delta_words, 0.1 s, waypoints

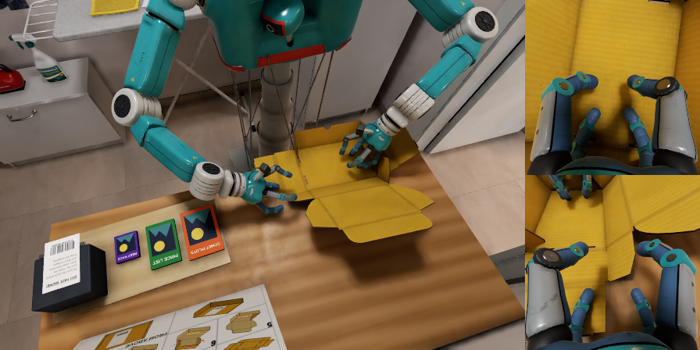R 52 663 321, 86 49 11, -25 61 -75, 76, tips 0 -45 123, 45 0 123, 0 45 123, -45 0 123. L 257 682 437, -50 85 -20, -81 -36 47, 50, tips 0 32 123, 32 0 123, 0 -32 123, -30 0 123. Base. Camera 708, -1 87 49, 100 1 0

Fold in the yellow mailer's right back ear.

R right 1 down 1 near 1 tipaway 0 open 1t500500500i500500500m500500500r501500499 L right 1 down 15 away 4 tipaway 1 open 27t500500501i500500500m500474502r467500501 B500500501
